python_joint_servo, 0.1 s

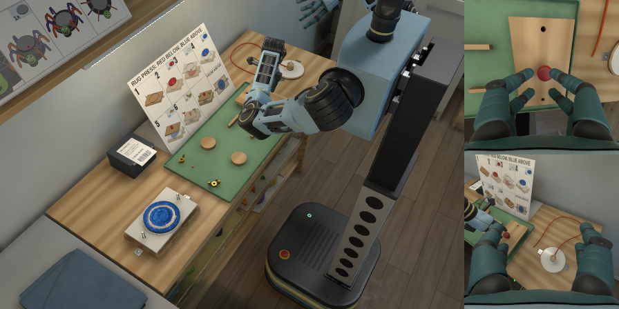R joints -16 31 45 132 81 -84 63, 417 -352 298, 69 46 -56, 52 -85 -5, 112, tips 19 -66 131, 19 66 131, -19 66 131, -19 -66 131. L joints 46 -1 -69 85 -142 92 -19, 417 -105 98, 13 -13 -98, 0 -99 13, 22, tips 19 19 131, 19 -20 131, -19 -19 131, -19 20 131. Torso joints 768. Base. Camera -142 972 1141, 36 -54 -76, -83 -55 0
right.servo_j([-0.287, 0.548, 0.787, 2.297, 1.413, -1.469, 1.105])
right.gripper.move(0.112)
right.move_thumb(0.019, -0.066, 0.131)
right.move_index(0.019, 0.066, 0.131)
right.move_middle(-0.019, 0.066, 0.131)
right.move_ring(-0.019, -0.066, 0.131)
left.servo_j([0.800, -0.016, -1.198, 1.479, -2.478, 1.614, -0.326])
left.gripper.move(0.022)
left.move_thumb(0.019, 0.019, 0.131)
left.move_index(0.019, -0.020, 0.131)
left.move_middle(-0.019, -0.019, 0.131)
left.move_ring(-0.019, 0.020, 0.131)
torso.move(0.768)
base.move(0.000, 0.000, 0.000)

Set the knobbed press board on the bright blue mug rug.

right.servo_j([-0.289, 0.546, 0.786, 2.298, 1.414, -1.469, 1.103])
left.servo_j([0.893, -0.175, -1.224, 1.161, -2.373, 1.640, -0.393])
left.move_middle(-0.019, -0.020, 0.132)
left.move_ring(-0.019, 0.020, 0.132)
